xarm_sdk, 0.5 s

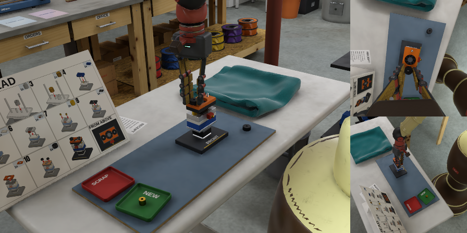R 555 -267 164, 0 1 -100, -99 -11 0, 23. Camera 4 551 631, 53 -70 -47, -81 -58 -6
arm.set_servo_cartesian([555.2, -267.0, 163.7, -179.9, 0.6, -83.7])
arm.set_gripper_position(148)

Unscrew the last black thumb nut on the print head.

arm.set_servo_cartesian([555.7, -268.6, 164.0, -179.5, -0.1, -14.7])
arm.set_gripper_position(112)
